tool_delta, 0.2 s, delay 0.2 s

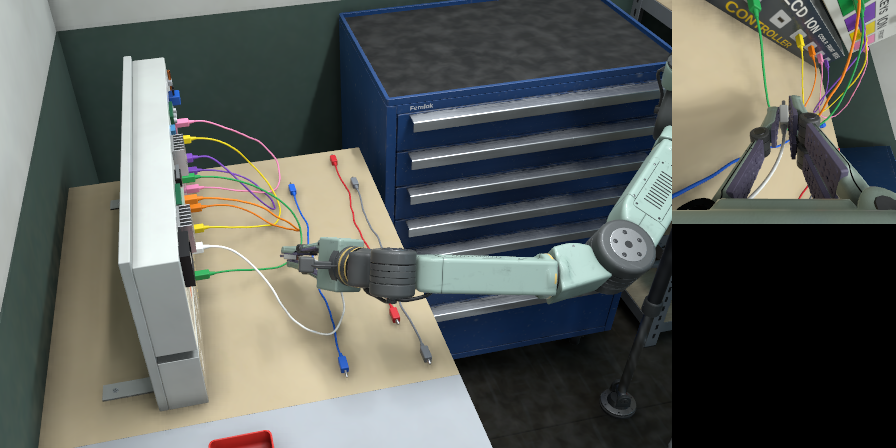R -91 843 971, -63 43 65, 9 -79 61, 10. Base. Camera 914, -2 62 78, 100 3 0

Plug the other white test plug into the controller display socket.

R518509525493519469490 B500500500
